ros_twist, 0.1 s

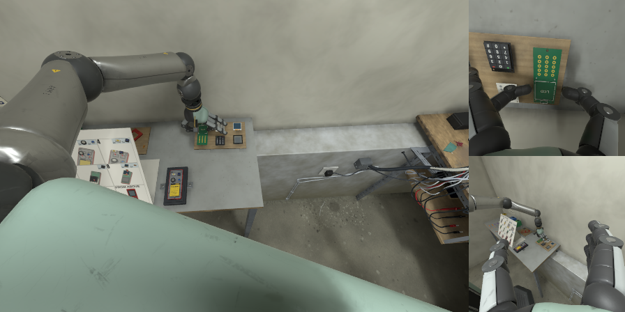R 400 -291 553, 42 90 -15, 91 -42 2, 126, tips 0 -75 145, 23 74 147, 0 74 147, -23 74 147. L 579 327 36, 1 -4 -100, -34 94 -4, 45, tips 0 32 129, 23 -102 129, 0 -31 131, -23 -102 129. Base. Head 19 60. Camera 117 21 753, 47 16 -87, 32 -95 0

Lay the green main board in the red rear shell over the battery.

right_twist: {linear: {x: 0.000, y: 0.000, z: 0.000}, angular: {x: 0.00, y: 0.00, z: 0.00}}
right_gripper: {position: 0.126}
right_thumb: {thumb_x: 0.000, thumb_y: 0.000, thumb_z: 0.000}
right_index: {index_x: 0.000, index_y: 0.000, index_z: 0.000}
right_middle: {middle_x: 0.000, middle_y: 0.000, middle_z: 0.000}
right_ring: {ring_x: 0.000, ring_y: 0.000, ring_z: 0.000}
left_twist: {linear: {x: 0.000, y: 0.000, z: 0.000}, angular: {x: 0.00, y: 0.00, z: 0.00}}
left_gripper: {position: 0.046}
left_thumb: {thumb_x: 0.000, thumb_y: 0.000, thumb_z: 0.000}
left_index: {index_x: 0.000, index_y: 0.000, index_z: 0.000}
left_middle: {middle_x: 0.000, middle_y: 0.000, middle_z: 0.000}
left_ring: {ring_x: 0.000, ring_y: 0.000, ring_z: 0.000}
cmd_vel: {linear: {x: 0.000, y: 0.000}, angular: {z: 0.00}}
head: {pan: 0.00, tilt: 0.00}
